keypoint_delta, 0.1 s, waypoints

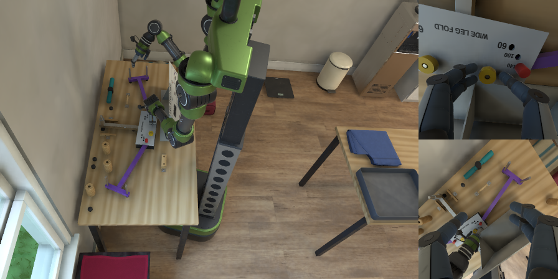R -210 1283 1410, -22 96 16, 52 -2 85, 71, tips 0 -45 146, 12 44 147, -12 43 147. L -114 1581 1240, 1 100 -3, -8 3 100, 35, tips 0 27 145, 12 -26 146, -12 -25 147. Base. Camera 2446, 12 81 58, 99 -15 0

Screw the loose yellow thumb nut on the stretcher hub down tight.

R499500500499500495503500503t500500500i500501500m500500500 L500500499490499507510501501t500500500i500500500m500501500 B500500500
